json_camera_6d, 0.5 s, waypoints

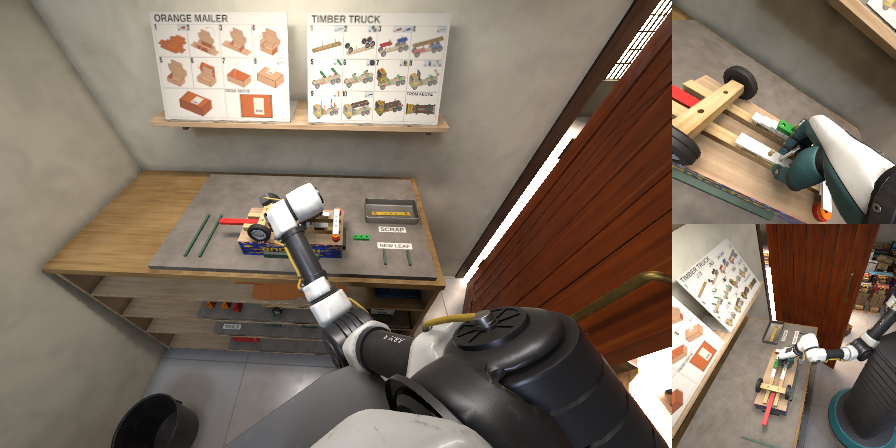R -99 -3 780, -11 66 75, 7 -75 66, 6, tips 15 31 124, 16 59 126, 7 45 65, -10 42 58, -22 41 52. Base. Head -33 46. Camera 689, 0 -69 -72
{"arm": {"position": [-0.099, -0.003, 0.780], "rotation": [-0.992, -0.123, -0.041, 0.065, -0.745, 0.663], "gripper": 0.006, "thumb": [0.015, 0.031, 0.124], "index": [0.016, 0.059, 0.126], "middle": [0.007, 0.045, 0.065], "ring": [-0.010, 0.042, 0.058], "little": [-0.022, 0.041, 0.052]}, "base": [0.000, 0.000, 0.000], "head": [-0.567, 0.800]}

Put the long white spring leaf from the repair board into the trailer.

{"arm": {"position": [-0.100, -0.002, 0.782], "rotation": [-0.991, -0.124, -0.041, 0.066, -0.746, 0.663], "gripper": 0.014, "thumb": [0.015, 0.026, 0.124], "index": [0.014, 0.064, 0.126], "middle": [0.007, 0.045, 0.064], "ring": [-0.011, 0.042, 0.058], "little": [-0.021, 0.040, 0.053]}, "base": [0.000, 0.000, 0.000], "head": [-0.566, 0.800]}
